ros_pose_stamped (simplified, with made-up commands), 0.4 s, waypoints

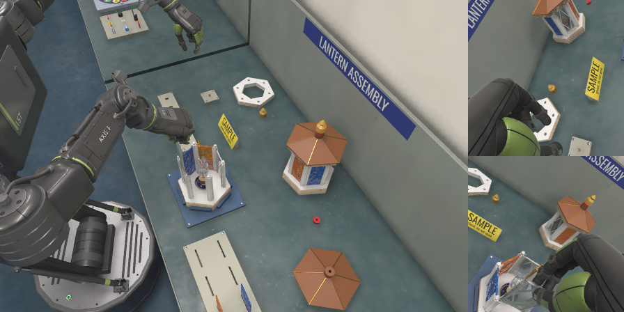R 460 -72 1044, -2 10 -99, 95 30 1, 0, tips 16 40 124, 24 53 125, 6 53 125, -10 43 56, -22 42 51. L 500 340 1011, 0 0 -100, -87 50 0, 12, tips 15 -27 125, 15 -66 125, 6 -43 74, -10 -40 66, -22 -39 59. Base. Camera 547 -664 1731, 6 60 -80, 100 -10 0
right_pose: {position: {x: 0.4603, y: -0.0722, z: 1.0439}, orientation: {x: -0.591, y: -0.805, z: -0.036, w: 0.039}}
right_gripper: {position: 0.0000}
right_thumb: {thumb_x: 0.0155, thumb_y: 0.0402, thumb_z: 0.1242}
right_index: {index_x: 0.0238, index_y: 0.0534, index_z: 0.1249}
right_middle: {middle_x: 0.0064, middle_y: 0.0534, middle_z: 0.1252}
right_ring: {ring_x: -0.0100, ring_y: 0.0432, ring_z: 0.0561}
right_little: {little_x: -0.0220, little_y: 0.0417, little_z: 0.0508}
left_pose: {position: {x: 0.4996, y: 0.3397, z: 1.0113}, orientation: {x: -0.500, y: 0.866, z: -0.002, w: 0.001}}
left_gripper: {position: 0.0124}
left_thumb: {thumb_x: 0.0151, thumb_y: -0.0274, thumb_z: 0.1246}
left_index: {index_x: 0.0151, index_y: -0.0664, index_z: 0.1253}
left_middle: {middle_x: 0.0061, middle_y: -0.0433, middle_z: 0.0742}
left_ring: {ring_x: -0.0097, ring_y: -0.0401, ring_z: 0.0656}
left_little: {little_x: -0.0216, little_y: -0.0393, little_z: 0.0593}
base: {forward: 0.0000, left: 0.0000, turn_left: 0.000}

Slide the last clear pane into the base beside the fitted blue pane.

right_pose: {position: {x: 0.4607, y: -0.0712, z: 0.9711}, orientation: {x: -0.588, y: -0.808, z: -0.027, w: 0.019}}
right_gripper: {position: 0.0005}
right_thumb: {thumb_x: 0.0174, thumb_y: 0.0542, thumb_z: 0.1192}
right_index: {index_x: 0.0217, index_y: 0.0475, index_z: 0.1231}
right_middle: {middle_x: 0.0058, middle_y: 0.0475, middle_z: 0.1226}
right_ring: {ring_x: -0.0103, ring_y: 0.0427, ring_z: 0.0557}
right_little: {little_x: -0.0216, little_y: 0.0417, little_z: 0.0507}
left_pose: {position: {x: 0.4995, y: 0.3396, z: 1.0114}, orientation: {x: -0.500, y: 0.866, z: -0.002, w: 0.001}}
left_gripper: {position: 0.0120}
left_thumb: {thumb_x: 0.0155, thumb_y: -0.0279, thumb_z: 0.1245}
left_index: {index_x: 0.0152, index_y: -0.0665, index_z: 0.1255}
left_middle: {middle_x: 0.0060, middle_y: -0.0434, middle_z: 0.0745}
left_ring: {ring_x: -0.0098, ring_y: -0.0402, ring_z: 0.0658}
left_little: {little_x: -0.0214, little_y: -0.0393, little_z: 0.0593}
base: {forward: -0.0001, left: 0.0001, turn_left: 0.000}
